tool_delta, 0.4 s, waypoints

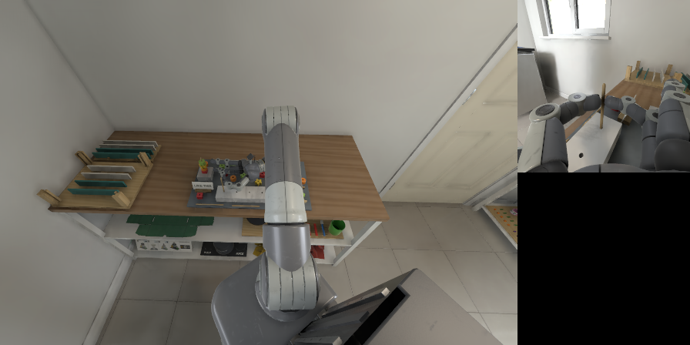R -158 668 533, -88 0 -47, -47 0 88, 4, tips 0 -16 158, 30 108 170, 0 11 160, -30 108 170. Base. Head -33 49. Camera 787, 0 75 66, 100 0 0

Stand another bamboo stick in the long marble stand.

R549503466499479500516t500493500i500513489m500509500r500513489 B501500500 E500500
